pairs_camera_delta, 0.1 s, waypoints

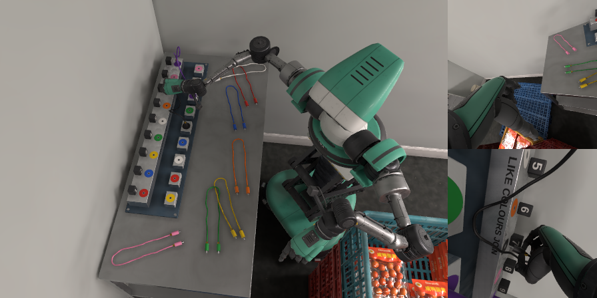R -269 -315 1730, -34 -46 82, -92 33 -20, 2, tips 18 34 106, 18 58 108, 6 45 62, -10 44 55, -22 42 50. L 224 306 1090, 2 52 86, 86 -45 25, 72, tips 15 12 123, 16 -105 124, 6 -43 74, -10 -40 66, -22 -39 60. Base. Camera 1412, -2 -52 -86

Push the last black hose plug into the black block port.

R: position x=-2 y=-2 z=+8 rotation rx=+0.8 ry=+1.4 rz=-0.8 grip=-2 thumb thumb_x=+1 thumb_y=+13 thumb_z=-7 index index_x=+3 index_y=-13 index_z=-8 middle middle_x=+0 middle_y=+0 middle_z=+0 ring ring_x=+0 ring_y=-1 ring_z=+1 little little_x=+0 little_y=+0 little_z=+0 | L: position x=+0 y=+0 z=+0 grip=-1 thumb thumb_x=+0 thumb_y=+0 thumb_z=+0 index index_x=+0 index_y=+0 index_z=+0 middle middle_x=+0 middle_y=+0 middle_z=+0 ring ring_x=+0 ring_y=+0 ring_z=+1 little little_x=+0 little_y=+0 little_z=+0 | base forward=+0 left=+0 turn_left=+0.0
